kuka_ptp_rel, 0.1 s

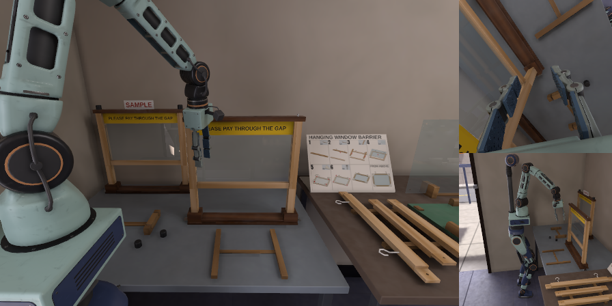R joints 44 11 6 118 7 42 -116, 390 -254 339, 19 -2 -98, -93 31 -19, 56. Torso joints 403. Base. Camera -335 -364 582, 95 2 -30, 2 -100 -1

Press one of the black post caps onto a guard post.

PTP_REL {A1 1.48, A2 2.40, A3 1.16, A4 1.73, A5 4.28, A6 -2.18, A7 -3.06}
